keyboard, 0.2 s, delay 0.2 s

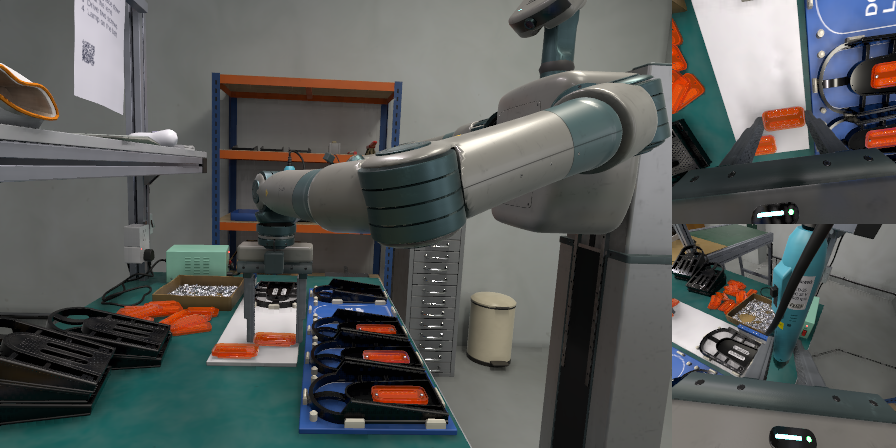R -128 150 1189, -76 58 -31, -37 1 93, 36. L -99 303 730, 1 100 -1, 100 -1 5, 76. Base. Camera 328, 0 13 99, 100 -4 0

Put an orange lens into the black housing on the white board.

R> x10 L> a2 r24 w21 q6 x4
